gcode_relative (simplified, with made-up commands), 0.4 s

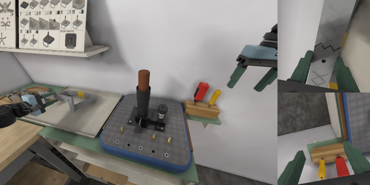R 457 -363 324, 2 1 -100, 25 97 1, 70. L 640 527 132, 94 -25 -22, -21 6 -97, 40. Base. Head 0 35. Camera 185 0 486, 82 0 -57, 0 -100 0

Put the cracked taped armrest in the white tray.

T2 G91 G1 X-0.2 Y1.1 Z-24.0 A-1.1 B-4.5 C0.2 S30.3
